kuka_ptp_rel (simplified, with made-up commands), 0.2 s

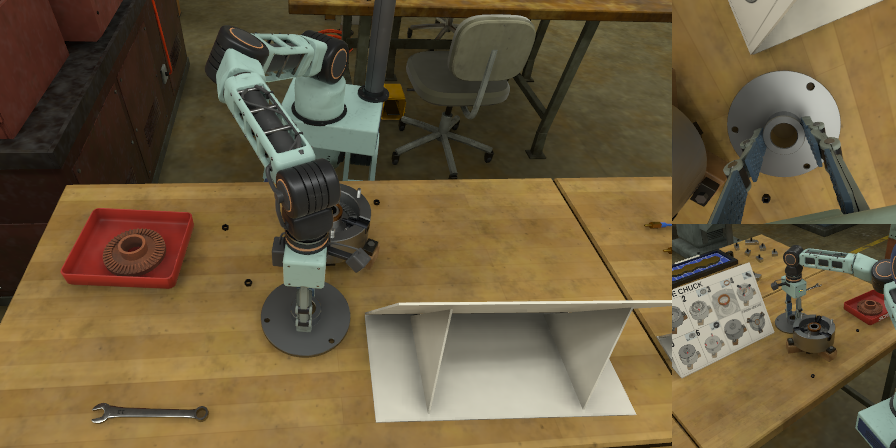R joints 23 66 73 64 -61 87 -59, 647 91 902, 0 0 -100, 99 11 0, 52. Torso joints 273. Base. Camera 1079 175 1583, -68 -7 -73, -16 99 6

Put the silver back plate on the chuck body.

PTP_REL {A1 0.23, A2 -0.26, A3 1.32, A4 -0.23, A5 -0.42, A6 1.20, A7 0.12}
GRIP(41.8)
